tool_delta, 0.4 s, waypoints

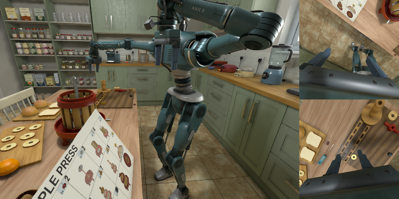R -455 212 1191, -19 96 19, 66 -2 75, 51. L 62 71 579, 0 100 0, -44 0 90, 110. Base. Camera 490, 1 35 93, 100 -2 0

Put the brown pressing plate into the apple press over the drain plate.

R582598580489525524508 B500500500
